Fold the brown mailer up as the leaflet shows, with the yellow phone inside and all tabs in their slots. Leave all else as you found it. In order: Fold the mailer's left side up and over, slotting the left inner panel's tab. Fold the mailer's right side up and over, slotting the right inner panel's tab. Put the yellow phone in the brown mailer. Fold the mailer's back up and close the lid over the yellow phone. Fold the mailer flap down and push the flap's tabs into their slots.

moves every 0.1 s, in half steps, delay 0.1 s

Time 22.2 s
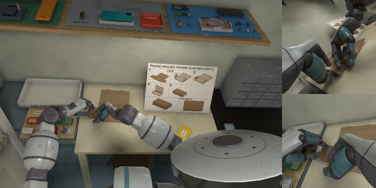C549 R467774433429569484494517598020t521530653i522585655m509554593e609760367 L458772442542580542443559443010t519464653i524422655m509446593e425756297

Ri498504500 L510506502
Lt507496500
Ri497504501
Lt508496500
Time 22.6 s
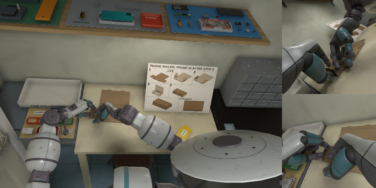C549 R467774433429569484494517598020t521530653i523586654m509554593e609760367 L459773442543579544444561444010t518464653i524422655m509446593e426758296

hold
Lt508496500
Ri497505501
Lt508496499
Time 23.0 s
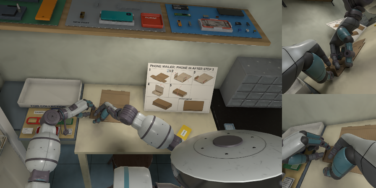C549 R467774433429569484494517598020t521530653i522585655m509554593e609760367 L459773442543579544444561444009t519463654i524422655m509446593e426758296

Lt508495499
hold
Lt509495499
hold
